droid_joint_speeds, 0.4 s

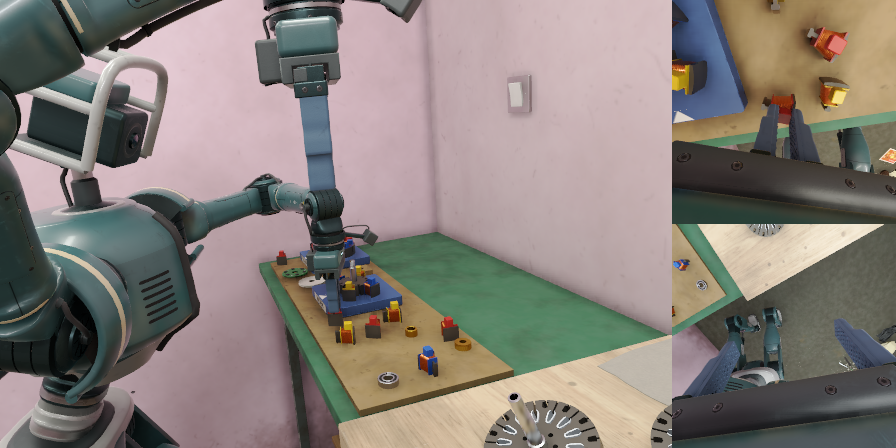R joints -15 144 42 77 -40 111 -155, 385 -298 410, 0 0 -100, 0 -100 0, 110. L joints 93 56 -88 122 -86 93 57, 380 208 69, 0 0 -100, -16 -99 0, 14. Torso joints 327. Base. Camera 389 -768 465, 1 97 -23, 99 -3 -10

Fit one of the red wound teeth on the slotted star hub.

[0.00, 0.00, 0.00, 0.00, 0.00, 0.00, 0.00, 0.00, 0.14, 0.27, 0.15, -0.09, 0.18, 0.22, -0.93, 1.00, 0.000, 0.000, 0.000, 0.000]
